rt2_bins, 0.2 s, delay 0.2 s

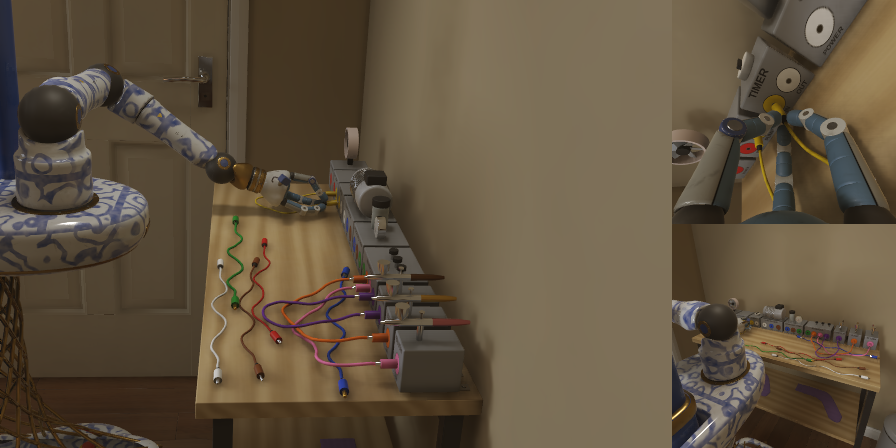R 608 308 32, 95 0 -32, -32 0 -95, 8, tips 0 -12 146, 11 6 147, -11 6 147. Base. Camera 405 -1501 660, 13 93 -35, 99 -11 6

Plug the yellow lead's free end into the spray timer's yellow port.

0 130 129 129 128 128 128 255 128 126 129 130 129 130 126 129 130 128 128 128
